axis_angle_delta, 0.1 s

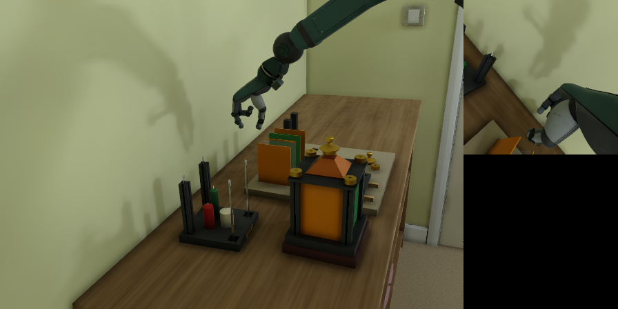R 653 -376 974, -5 -10 -99, 91 -42 0, 21, tips 15 22 124, 15 72 125, 6 44 74. Base. Camera 750 738 1353, -4 -92 -38, -100 6 -6

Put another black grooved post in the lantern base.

position: -3.5 -4.7 -0.2; rotation: -0.91 0.36 -0.21 3.3; gripper: 2.1; thumb: 0.0 0.0 0.0; index: 0.0 0.0 0.0; middle: 0.0 0.0 0.0
base: 0.0 0.0 0.0
